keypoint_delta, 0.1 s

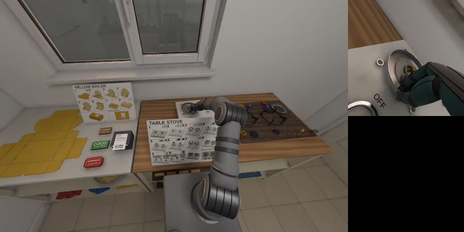R 150 680 630, 0 100 0, -32 0 95, 0, tips 12 33 105, 19 42 104, 6 44 104. Base. Head -6 49. Camera 755, 0 75 66, 100 0 0

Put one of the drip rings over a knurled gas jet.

R500501500t500499500i500501500m500501500 B500500500
